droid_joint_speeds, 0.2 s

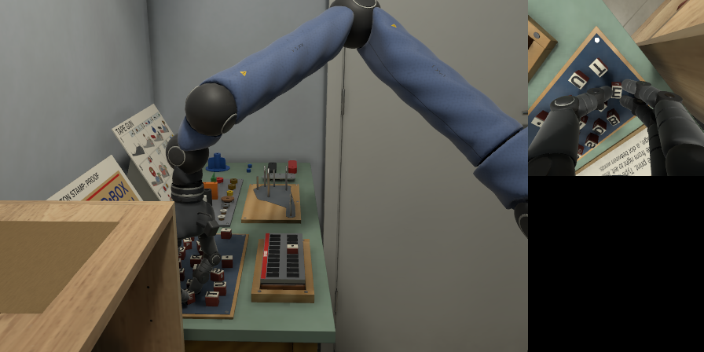R joints -29 136 22 106 -59 31 117, 726 -481 39, 6 2 -100, 94 34 6, 13, tips 0 -17 176, 15 18 178, -15 18 178. Torso joints 381. Base. Camera 875 383 523, -32 -90 -29, -94 34 -1

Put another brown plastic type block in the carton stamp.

[0.06, 0.02, 0.00, -0.03, -0.05, 0.07, -0.03, 1.00, 0.000, 0.000, 0.000, 0.000, 0.000, 0.000, 0.000, 0.000, 0.000, 0.000, 0.000, 0.000, 0.00]
